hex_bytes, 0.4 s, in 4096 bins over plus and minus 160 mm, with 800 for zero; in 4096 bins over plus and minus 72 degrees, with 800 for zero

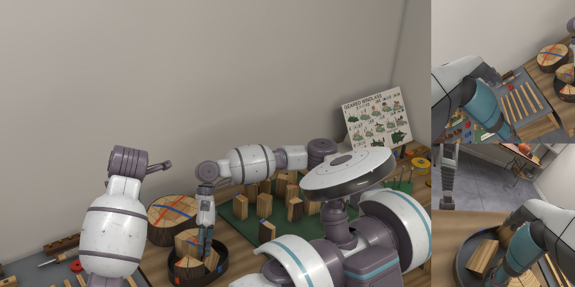R -42 1240 1369, -2 100 1, -13 0 -99, 117, tips 21 -11 153, 30 127 154, 6 127 154. L -253 852 1063, 0 100 0, 52 0 -85, 119, tips 21 14 152, 30 -130 154, 6 -130 154. Base. Camera 1368, -1 52 86, 100 1 0

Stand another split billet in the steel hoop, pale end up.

809804B258077F67E9043800800800800800800800800800800800800800800800000800800800800800800800800800800800800
